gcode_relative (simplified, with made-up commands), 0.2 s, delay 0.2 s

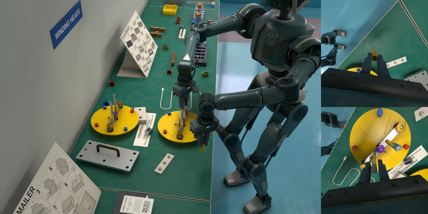R 542 30 149, 0 1 -100, 92 40 0, 20. L 579 304 147, 0 1 -100, 100 3 0, 16. Base. Camera 1132 1223 1135, -29 -74 -60, -93 37 0

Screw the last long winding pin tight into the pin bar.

T1 G91 G1 X0.8 Y-0.2 Z0.1 A0.1 B0.0 C23.8 S20.0
T2 G91 G1 X0.0 Y0.0 Z0.0 A0.0 B0.0 C0.0 S12.8
